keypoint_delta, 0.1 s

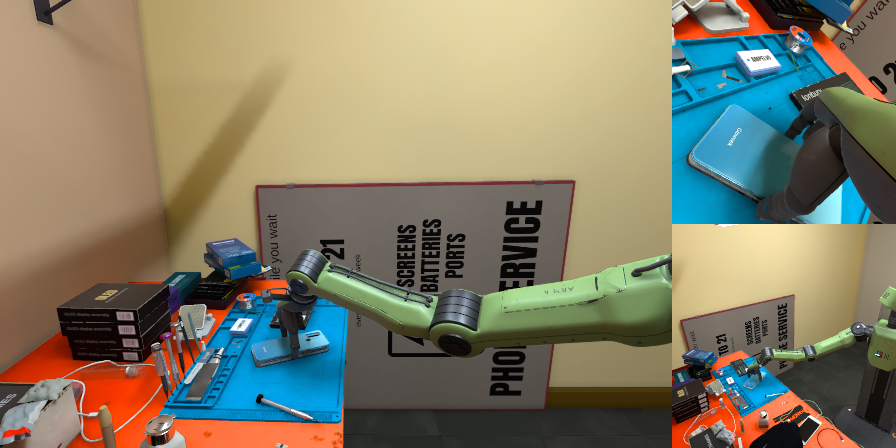R -113 468 780, -1 100 -4, -37 4 93, 49, tips 15 3 125, 15 91 125, 6 44 71, -10 40 63. Camera 491, 0 25 97, 100 2 0

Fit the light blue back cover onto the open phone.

R500503500498500505501500496t500501500i500499501m500500501r500500500
